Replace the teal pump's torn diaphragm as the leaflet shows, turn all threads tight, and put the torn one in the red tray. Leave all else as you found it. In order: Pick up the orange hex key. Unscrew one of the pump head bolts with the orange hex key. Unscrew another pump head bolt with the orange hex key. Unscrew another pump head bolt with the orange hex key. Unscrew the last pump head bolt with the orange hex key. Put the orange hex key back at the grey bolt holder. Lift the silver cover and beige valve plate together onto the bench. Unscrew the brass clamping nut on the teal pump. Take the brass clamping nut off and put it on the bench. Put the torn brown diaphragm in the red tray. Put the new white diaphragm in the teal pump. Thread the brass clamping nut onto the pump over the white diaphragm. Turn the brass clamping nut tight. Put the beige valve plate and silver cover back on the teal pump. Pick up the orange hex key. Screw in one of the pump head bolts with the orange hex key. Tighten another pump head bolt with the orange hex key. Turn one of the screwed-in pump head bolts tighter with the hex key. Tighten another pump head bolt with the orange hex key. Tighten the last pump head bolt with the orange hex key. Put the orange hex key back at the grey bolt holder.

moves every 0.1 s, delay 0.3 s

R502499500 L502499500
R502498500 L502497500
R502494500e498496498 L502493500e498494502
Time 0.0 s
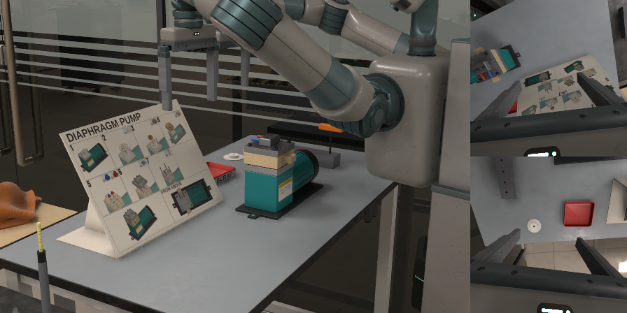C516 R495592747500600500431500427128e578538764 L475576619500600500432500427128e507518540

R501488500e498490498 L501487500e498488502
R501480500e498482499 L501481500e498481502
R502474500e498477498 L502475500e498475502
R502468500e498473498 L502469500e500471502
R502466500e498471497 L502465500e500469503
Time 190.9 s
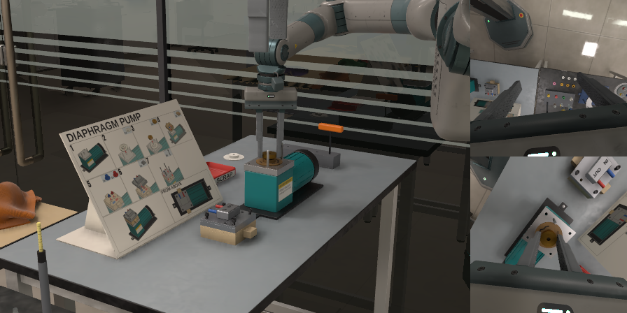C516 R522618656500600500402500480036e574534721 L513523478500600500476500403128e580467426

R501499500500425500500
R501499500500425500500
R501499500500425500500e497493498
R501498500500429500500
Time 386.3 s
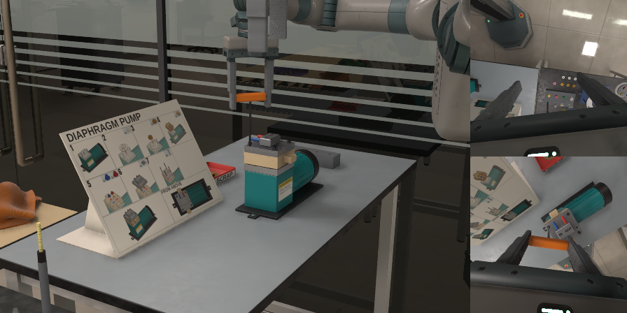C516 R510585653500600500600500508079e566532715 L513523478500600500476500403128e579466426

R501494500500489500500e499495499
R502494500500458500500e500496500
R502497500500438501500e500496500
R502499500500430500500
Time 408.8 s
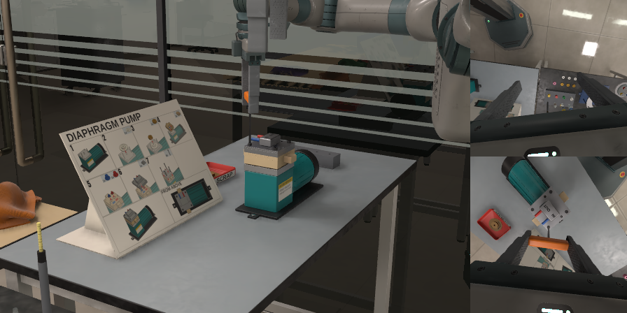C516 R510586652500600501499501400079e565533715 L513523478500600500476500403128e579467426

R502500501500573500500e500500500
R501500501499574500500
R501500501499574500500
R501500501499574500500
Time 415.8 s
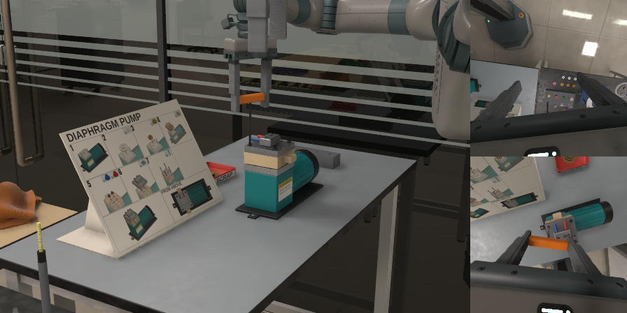C516 R510586653500600500583500556079e565534715 L513523478500600500476500403128e579466426

hold
R501500500500507501500
hold
hold
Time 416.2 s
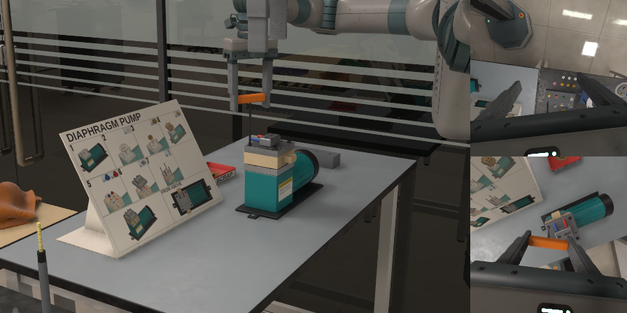C516 R510586653500600500591500541079e565534715 L513523478500600500476500403128e579466426

hold
R501500500500513500500
R501500500500523500500
R501500500500523500500
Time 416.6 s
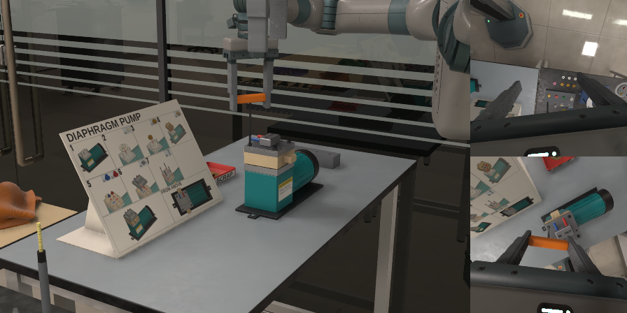C516 R510586653500600500592500539079e565534715 L513523478500600500476500403128e579466426

hold
hold
hold
hold
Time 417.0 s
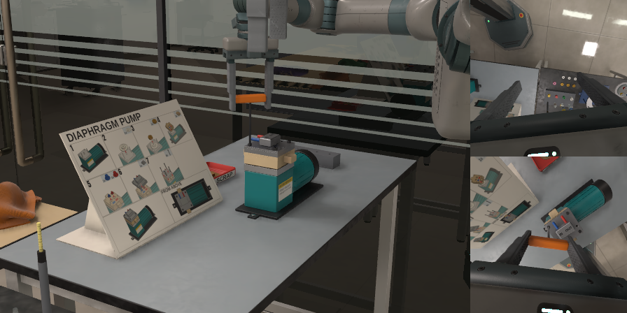C516 R510586653500600500598500520079e565534715 L513523478500600500476500403128e579466426

hold
R501500500500513501500
R501500500500523501500
R501500500500523501500
R501500500500516500500
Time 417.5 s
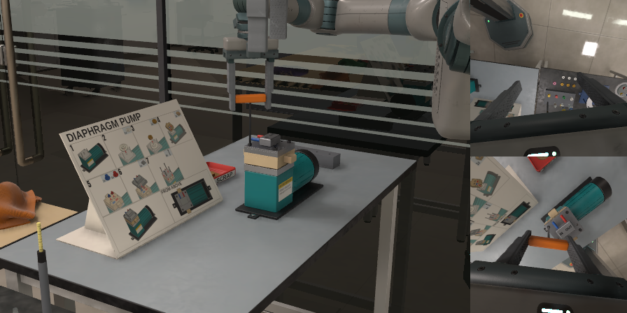C516 R510586653500600500599500517079e565534715 L513523478500600500476500403128e579466426

hold
hold
hold
hold
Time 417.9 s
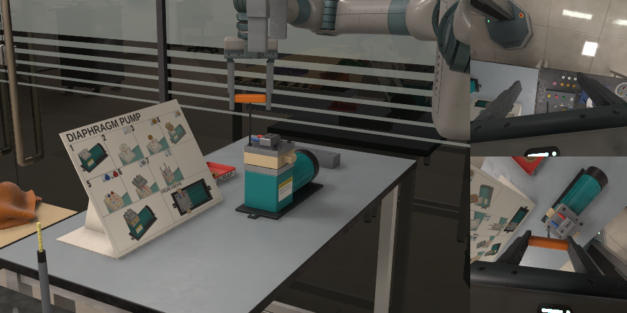C516 R510586653500600500600500499079e565534715 L513523478500600500476500403128e579466426

R501500500500494501500
R501499500500488501500
R501494500500487501500
R502487501e499488500
R508470506500499500500e505471506 Le498500501
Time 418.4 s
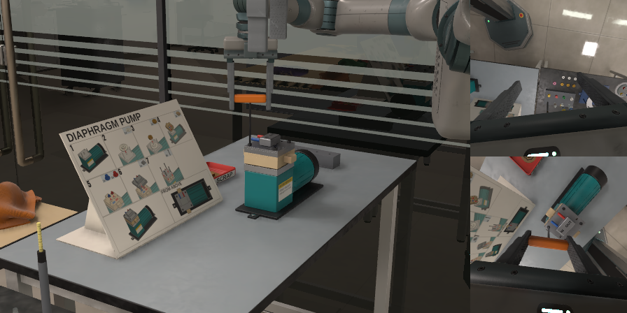C516 R510586653500600500600500500079e565534715 L513523478500600500476500403128e579466426

R517458513500505500500e514464511 Le498500500
R530457524500509500500e529468520
R542466533500510500500
R549480540500510500500
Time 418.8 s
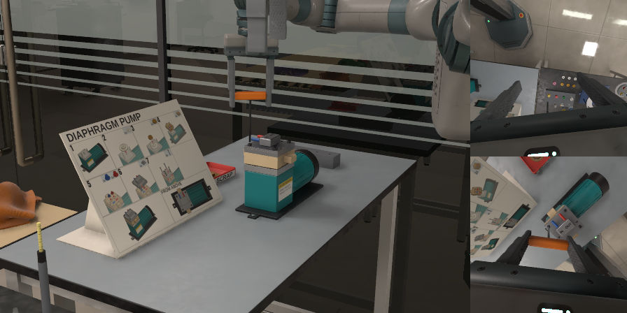C516 R510581653500600500600500509079e567528716 L512523478500600500476500403128e579467426

R552491544500510499500
R551502547500511499500
R548510549500511499500
R545516550500511499500
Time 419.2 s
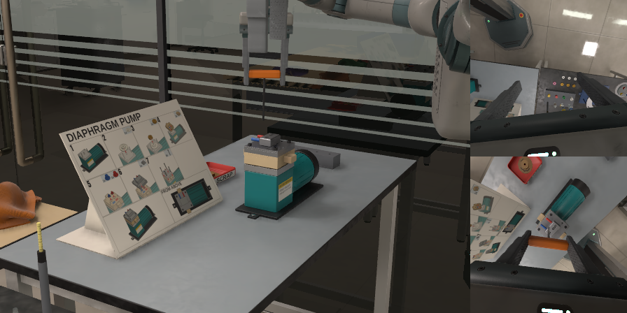C516 R523571663499600500600501498079e582523725 L513523478500600500476500403128e579467426

R542521551500510499500
R540525552500510500500
R537528552500510500500
R535530552500511500500
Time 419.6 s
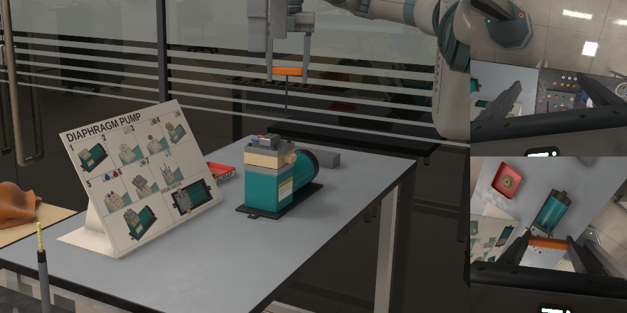C516 R537574679499600500599501486079e604525733 L513523478500600500476500403128e579467426

R533532551500511500500
R532534552501511500500
R531535551501510500500
R530536551501510500500
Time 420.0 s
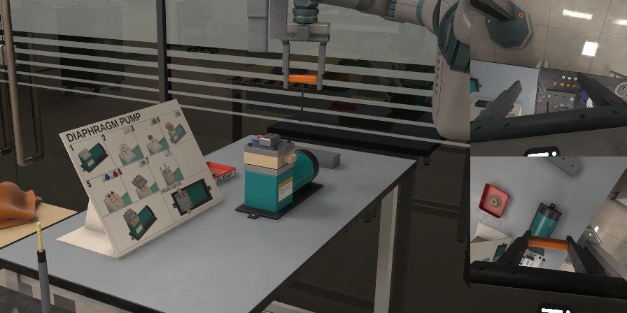C516 R549583696500600499597500475079e625528736 L513523478500600500476500403128e579467426

R529536551501510500500
R528536551501511500500
R528536552501511500500
R528537551500511501500
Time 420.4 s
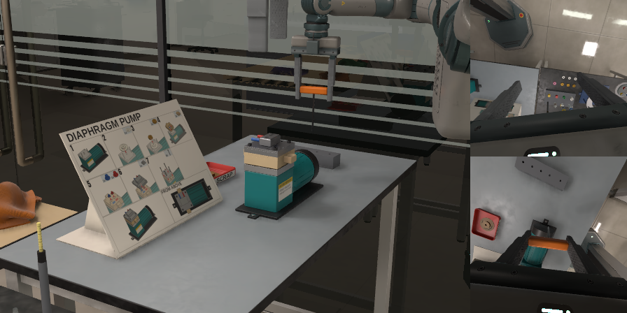C516 R558595712500600500593500464079e641527736 L513523478500600500476500403128e579466426

R528537551500510501500
R529537551501510501500
R527535549501510500500
R520525536
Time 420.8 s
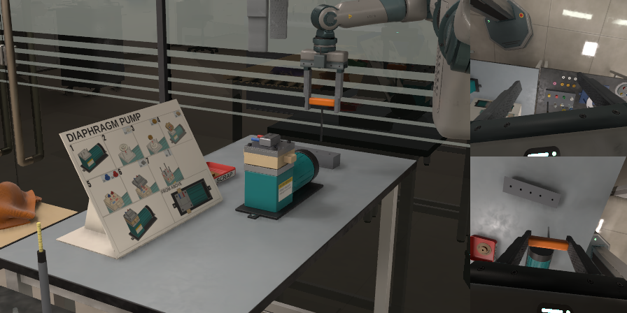C516 R566607728500600499588500453079e651526734 L513523478500600500476500403128e579466426

R511513520501504500500
R505504507
hold
hold
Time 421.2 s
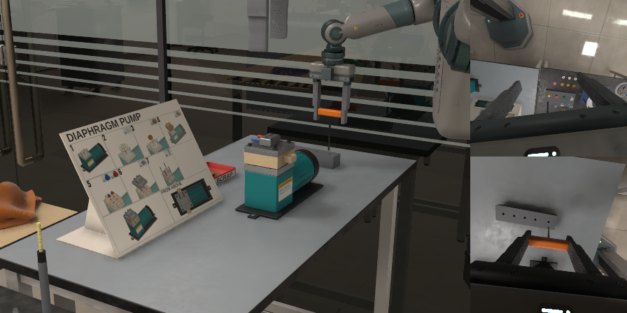C516 R574618743500600499583500445079e655525733 L513523478500600500476500403128e579466426

hold
hold
hold
R500498498
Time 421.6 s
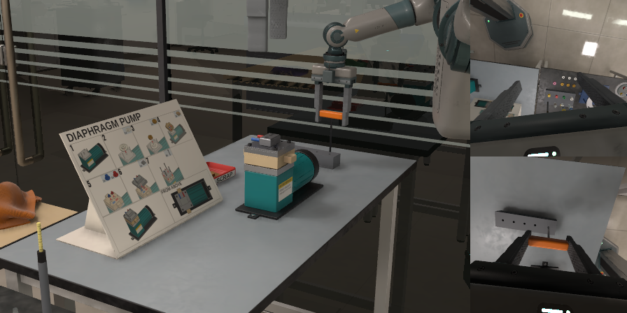C516 R574618744500600500583500444079e655525733 L513523478500600500476500403128e579466426

hold
hold
R500499498
hold
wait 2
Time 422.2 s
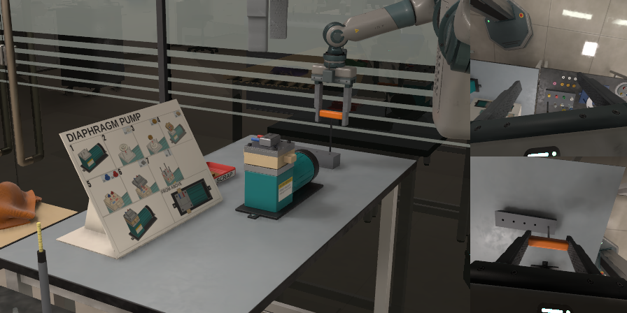C516 R574618744500600500583500444079e655525733 L513523478500600500476500403128e579466426

R501500499
R501502499
R500504499
R500505499
R500506499
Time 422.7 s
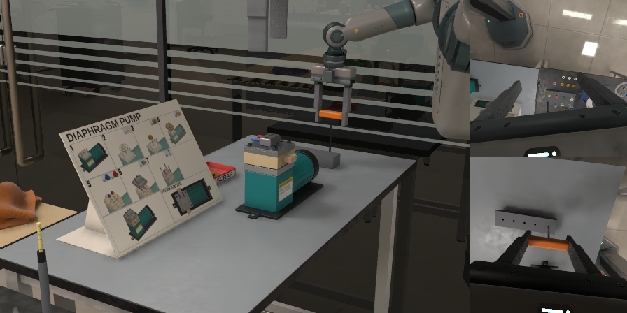C516 R574619743500600500583500444079e655525733 L513523478500600500476500403128e579466426

R501506499
hold
R501505500
R501505500
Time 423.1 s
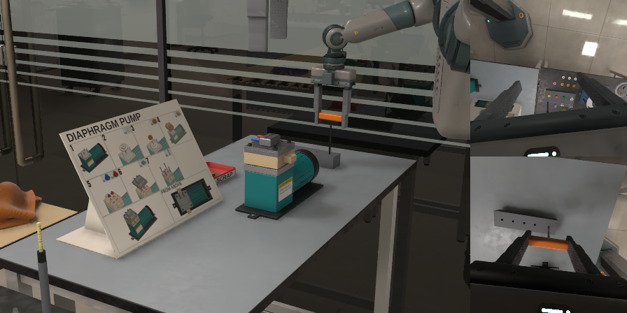C516 R574620743500600500583500444079e654525733 L513523478500600500476500403128e579466426

hold
hold
R502495499
R502485497
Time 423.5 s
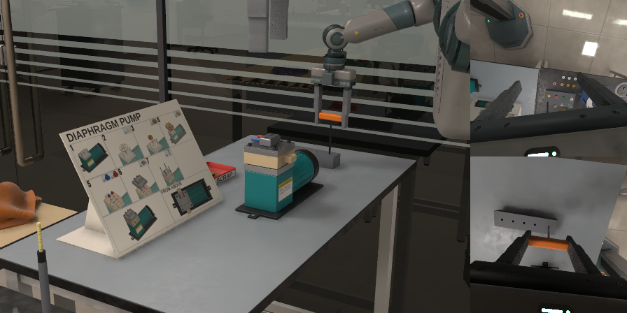C516 R574620743500600500583500444079e654525733 L513523478500600500476500403128e579466426

R500481489
R496481481
R492492472
R490501469
R492506475
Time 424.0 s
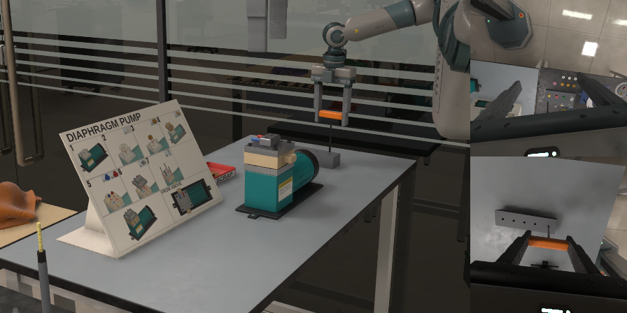C516 R574617742500600500583500444079e655525733 L512523478500600500476500403128e579466426

hold
hold
hold
hold
